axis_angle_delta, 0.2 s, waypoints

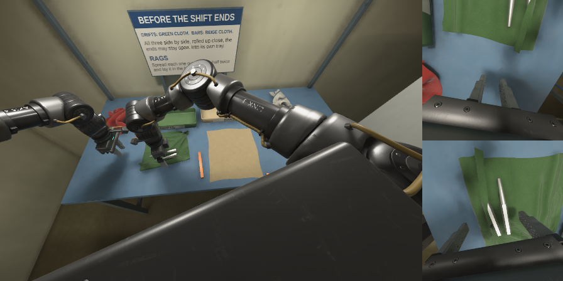R 497 65 44, 1 0 -100, 99 -12 1, 110. L 584 248 72, 0 0 -100, -95 30 0, 30. Base. Head -23 57. Camera 114 -27 670, 50 -21 -84, -39 -92 0

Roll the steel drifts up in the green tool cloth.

right position: 0.0 0.0 -0.9; rotation: -0.10 0.71 0.70 0.1
left position: 0.0 0.0 0.0
base: 0.0 0.0 0.0
head: 0.1 0.0
